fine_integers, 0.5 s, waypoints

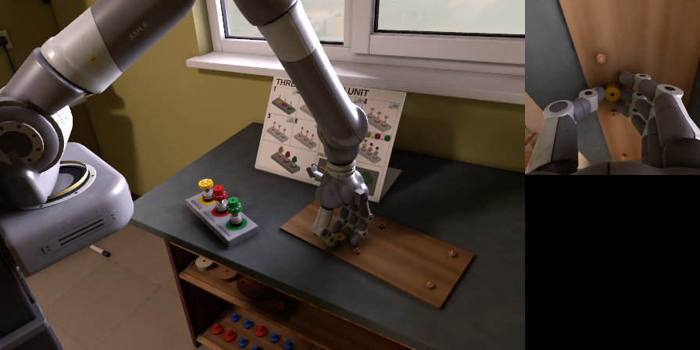R 551 -229 792, 0 0 -100, 99 -14 0, 23, tips 0 -25 176, 30 20 178, 0 22 178, -30 20 178. Camera -31 -678 1406, 54 66 -51, 74 -67 -9
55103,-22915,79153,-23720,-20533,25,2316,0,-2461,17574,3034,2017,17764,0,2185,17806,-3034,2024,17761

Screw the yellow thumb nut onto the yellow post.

55104,-22914,78953,-23621,-20692,-13,635,0,-1642,17275,3034,1837,17711,0,1469,17574,-3034,1719,17646
